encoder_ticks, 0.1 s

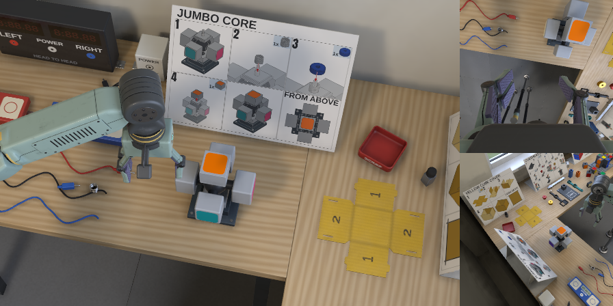R joints 9 115 75 73 68 111 102, 577 -413 1050, -1 1 -100, -20 -98 -1, 84. Torso joints 580. Base. Camera -87 -434 2278, 48 -9 -87, -17 -99 1
2148,3356,2901,2877,2827,3310,3213,84,580,0,0,2048

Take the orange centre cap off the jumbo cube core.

2237,3333,2952,2767,2883,3291,3301,84,580,0,0,2048
